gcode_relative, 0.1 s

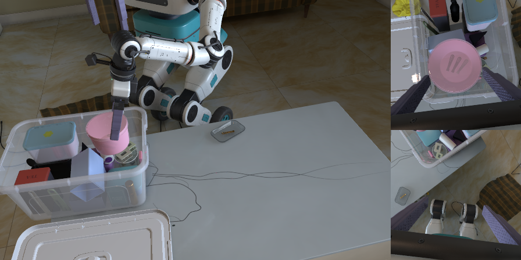R 372 18 470, 0 0 -100, 0 -100 0, 128. L 627 234 304, 20 -23 -95, -75 -66 0, 123. Camera 1122 888 945, -61 -44 -67, -54 84 -6

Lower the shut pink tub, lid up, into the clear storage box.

T2 G91 G1 X-0.4 Y1.8 Z-16.5 A0.0 B0.0 C0.0 S113.0
